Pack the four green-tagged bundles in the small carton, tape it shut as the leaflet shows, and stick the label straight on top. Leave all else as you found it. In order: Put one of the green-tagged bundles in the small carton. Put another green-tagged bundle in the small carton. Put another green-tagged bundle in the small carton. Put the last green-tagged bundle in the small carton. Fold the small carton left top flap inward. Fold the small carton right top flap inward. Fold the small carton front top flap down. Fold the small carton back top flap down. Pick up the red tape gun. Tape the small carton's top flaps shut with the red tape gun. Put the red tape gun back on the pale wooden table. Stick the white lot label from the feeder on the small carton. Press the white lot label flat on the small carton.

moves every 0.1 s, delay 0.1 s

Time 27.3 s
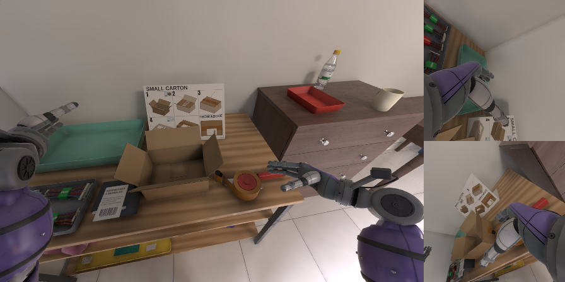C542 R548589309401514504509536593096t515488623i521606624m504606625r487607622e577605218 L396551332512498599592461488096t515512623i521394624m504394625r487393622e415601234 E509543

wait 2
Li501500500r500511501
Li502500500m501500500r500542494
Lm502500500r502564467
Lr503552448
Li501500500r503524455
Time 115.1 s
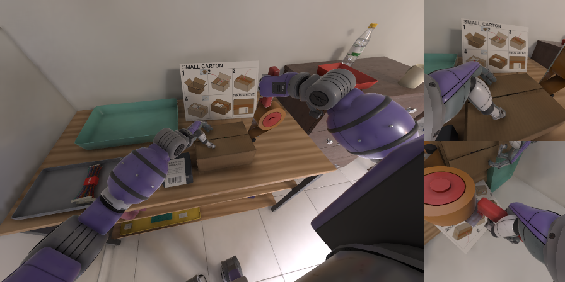C550 R546561372516517597406534509000t541567605i519536583m504534571r491530566e607567276 L498612347563576519520508402074t514498624i524410625m506409625r490460566e431588252 E478550

R461488493502500484500 Lt494502500
R460495493502500483500
R459501493503500483500
R456506493502500485500 Lm499499501
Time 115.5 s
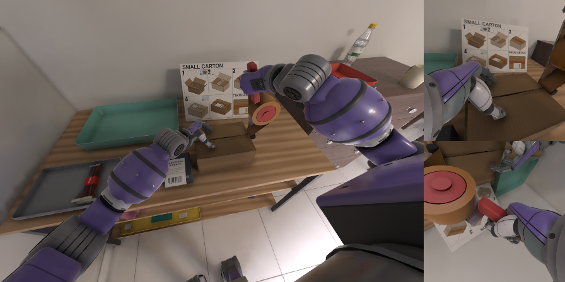C550 R531557369519507598418556512000t541568604i519536583m505534571r491530566e597568291 L498612347563576519520507402073t515497625i524410625m507409625r490460566e431588252 E478550

R452508492502500487500 L499503498t496503499
R447510491501500488500e444523525 L499497494t499496500i500503500m500503500r500500499
R448510490501500491500 L502492488502499501500t500490500i500506500m500507499r500500497
R450510490501500493500 L507489481507499502500t501500500i500499500m500501499r500500501
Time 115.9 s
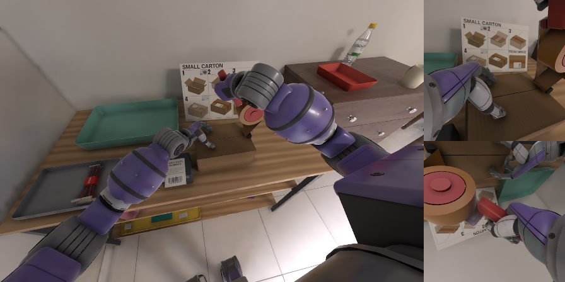C550 R511560366519499598431571514000t541567604i519536583m504534571r491530566e575576301 L498611346562576518520507402071t513496625i524411625m506409626r490460566e430589250 E478550

R456509491501500494500 L513493476512498503500m500498500r500500501
R457509492500500494500 L517501472517497504500
R456509492500500495500 L520506469520497504500
R456508492501500495500 L520507468521497505500e525528451
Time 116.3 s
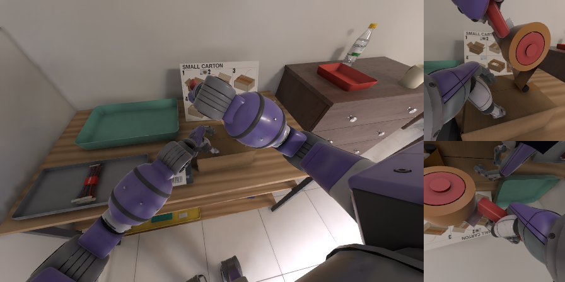C550 R492563362519495598440578516000t541567604i519536583m504534571r491530566e556578305 L503609336557574535523527406072t515496625i524409625m506409625r490460566e435599236 E478550

R457509491501500495500 L519508470520496505500e528524451
R458509492501500495500 L518510474517497504500
R458509492501500495500 L513513481512498502500
R458509492501500495500 L507517490506499501500
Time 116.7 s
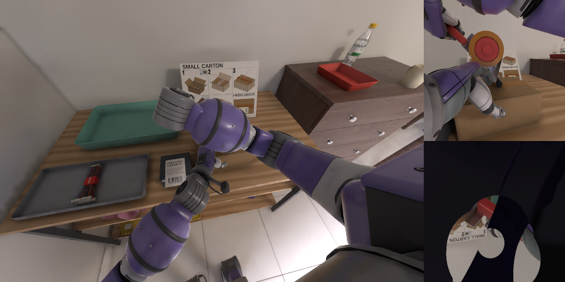C550 R474566358519491598448584518000t541567604i519536583m504534571r491530566e539578306 L511612325550566556524551418072t515497625i524409625m506409625r490460566e447607218 E478550

R456511492501499495500 L502517496
R456512492501499494500 L500516499
R455514491501500492500 L500513499500500500500
R454515491502500491500
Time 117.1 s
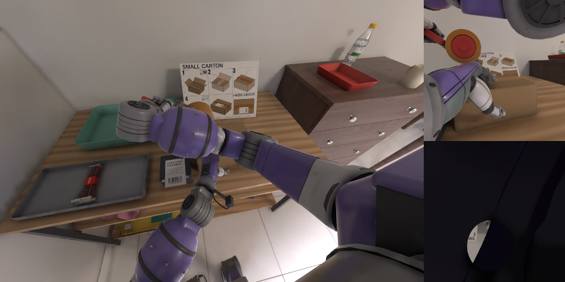C550 R456570355517486598458589520000t541567604i519536583m504534571r491530566e521575303 L512618323550564559524555420073t515497625i524409625m507407625r490460566e451608214 E478550

R456517492501499491500e461485491 Lm499503500
R462516493501499492500e466479495 Lm499505501
R468513494501499493500e469477495 Lm498506501
R472509495501499494500e472480493 Lm498506501
